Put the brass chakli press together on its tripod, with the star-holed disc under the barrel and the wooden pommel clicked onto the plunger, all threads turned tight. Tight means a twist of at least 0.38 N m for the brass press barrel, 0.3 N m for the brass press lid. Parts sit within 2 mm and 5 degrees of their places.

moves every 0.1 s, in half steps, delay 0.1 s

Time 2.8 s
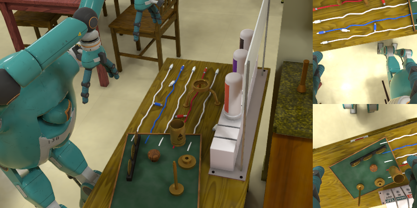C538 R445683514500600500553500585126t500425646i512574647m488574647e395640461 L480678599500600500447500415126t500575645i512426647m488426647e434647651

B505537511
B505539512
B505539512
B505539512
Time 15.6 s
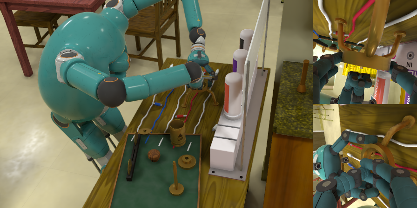C538 R526734580515567573486574435000t500499641i512502645m488502645e453682499 L526739583493544410599514499071t500543647i512461649m488449647e515677699

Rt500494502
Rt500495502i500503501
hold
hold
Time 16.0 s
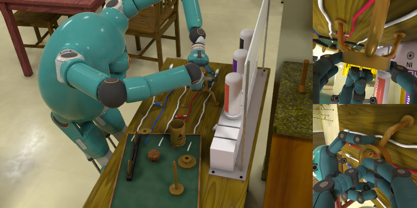C538 R526735580515567573486574435000t500493643i512505647m488505647e453682499 L526739583493544410599514499071t500543647i512460649m488449647e515677699

Rt500499501m500501500
Rt500497501i500503500m500504500
Rt500494501i500507500m500507500
Rt500494501i500507500m500507500
Rt500496501
hold
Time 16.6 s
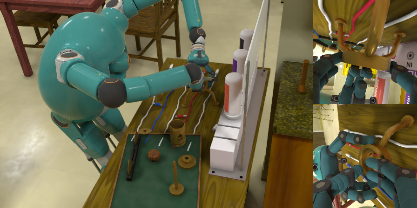C538 R526734580515567573486574435007t500487644i512511647m488511646e453682499 L526739583493544410599514499071t500543647i512460649m488449647e515677699

R500500498
R499500494t500500501i500499500m500499500
R497500488i500499500m500499500
R497500486
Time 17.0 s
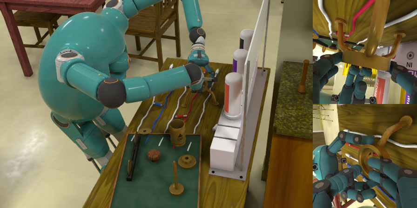C538 R525734578515567573486574435009t500486645i512512647m488512646e452682499 L526739583493544410599514499071t500543647i512460649m488449647e515677699

R497500486t500501500
R499500486
R499498486
R496496484
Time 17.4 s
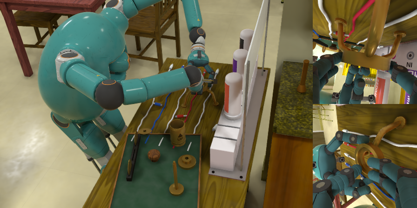C538 R525734575515567573486574435008t500487645i512512647m488512646e451683497 L526739583493544410599514499071t500543647i512460649m488449647e515677699

R496492483
R496488483
R497488486
hold
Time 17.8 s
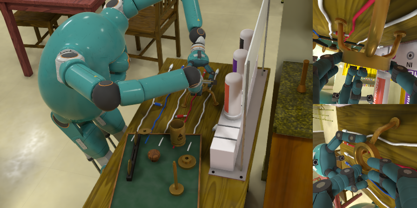C538 R524732572515567573486574435008t500487645i512512647m488512646e448682496 L526739583493544410599514499071t500543647i512461649m488449647e515677699

R500498498
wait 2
Rt500497501i500503501m500503501
Rt500482505i500518505m500518505
Rt500461506i500537505m500537505
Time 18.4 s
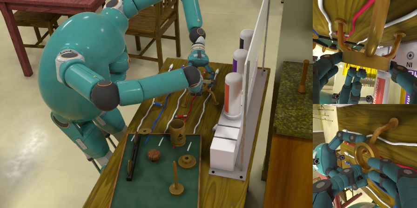C538 R524732572515567573486574435019t500482647i512517649m488517648e448682496 L526739583493544410599514499071t500543647i512460649m488449647e515677699

Rt500450501i500552500m500552500
Rt500458495i500543495m500542495
Rt500474493i500527494m500527494
Rt500488496
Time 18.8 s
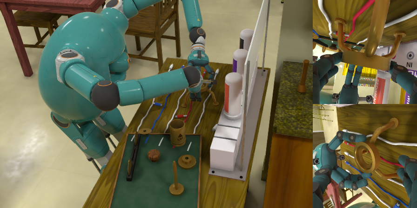C538 R524732572515567573486574435122t500430647i512569648m488568648e448682496 L526739583493544410599514499071t500543647i512460649m488449647e515677699

hold
hold
R491484496496490501500t500511500i500492500m500492500
R481470488490478502500t500512500i500488500m500488500
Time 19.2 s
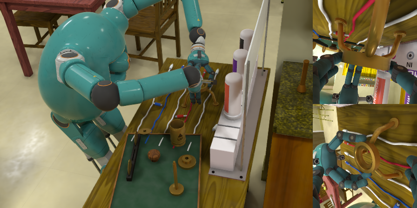C538 R523731571513568573488574434126t500428646i512571647m488571647e449682496 L526739583493544410599514499071t500543647i512460649m488449647e515677699

R464476480483462504500t500510499i500489499m500489499e514476515
R448494473475448508500t500508499i500490499m500489499e522476522
R441506469471438507500t500506500i500489500m500489500e524482523
R439514469470436503500t500506500i500488500m500487500e522482522
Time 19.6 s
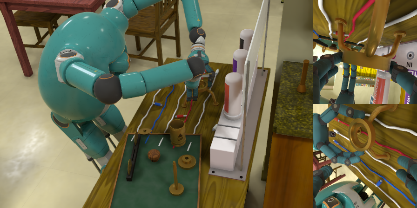C538 R512729566486579560511562422097t500441646i512556646m488555646e452677500 L526739583493544410599514499071t500543647i512460649m488449647e515677699

R437518468467436500500t500506500i500488499m500487498
R435516468466434496500t500507500i500488495m500488494
R433518469468434493500t500508500i500487489m500487487
R430518467469434491500t500508499i500489486m500495493
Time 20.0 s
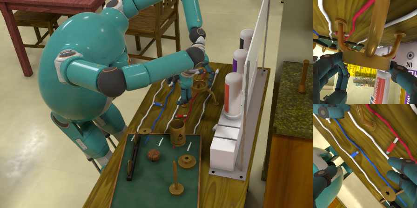C538 R498733558466590527551542425072t500449646i512539641m488538640e454673502 L526739583493544410599514499071t500543647i512460649m488449647e515677700

R430518466470436487500t500509495i500496493m500496493
R428518466471434482500t500509491i500498495m500497495e470476489
R424520465472434478500t500510488e459474483
R424524465474436477500t500505493m500499498
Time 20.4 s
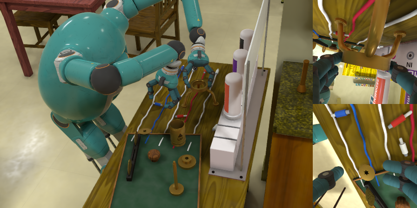C538 R482737549474596491586519453054t500462637i512533632m488532632e447668500 L526739583493544410599514499071t500543647i512461649m488449647e515677700

R429538462478440477500t500503495
R439556461485450479500t500502497
R459558469493468487500t500501502i500498500m500498500
R481550480497486495500t500499501i500500501m500501500
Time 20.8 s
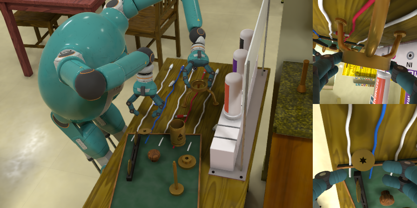C538 R470747541496597474599501487050t500465632i512532631m488532631e437671493 L525739583493544410599514499071t500543647i512461649m488449647e515677700

R496528491t500501499i500500501m500499500
R500510498t500502497i500501500m500501500
R500502500500500500500
Rt500500499
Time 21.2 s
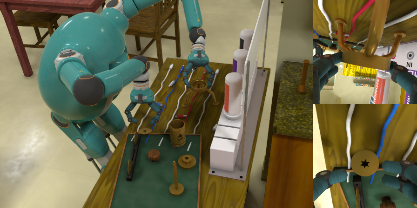C538 R469751540497596473599500488049t500467631i512532632m488533631e437673492 L526739583493544410599514499071t500543647i512460649m488449647e515677700

hold
R500504498
R499508496
R499510494
R499510494
